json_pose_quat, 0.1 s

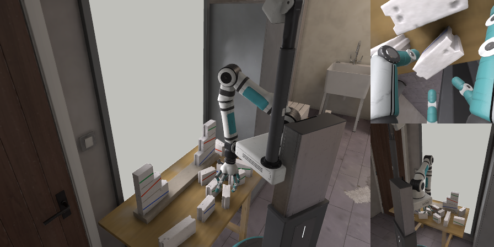R 237 196 126, -16 18 -97, -74 -68 0, 79, tips 0 -47 147, 113 -37 129, 28 38 147, -28 38 147, -113 -37 129. Base. Camera -742 904 1141, 81 -37 -45, -43 -90 -3
{"arm": {"position": [0.237, 0.196, 0.126], "rotation": [0.050, -0.909, 0.399, 0.112], "gripper": 0.079, "thumb": [0.000, -0.047, 0.147], "index": [0.113, -0.037, 0.129], "middle": [0.028, 0.038, 0.147], "ring": [-0.028, 0.038, 0.147], "little": [-0.113, -0.037, 0.129]}, "base": [0.000, 0.000, 0.000]}

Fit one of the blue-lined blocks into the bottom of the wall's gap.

{"arm": {"position": [0.237, 0.196, 0.122]}}
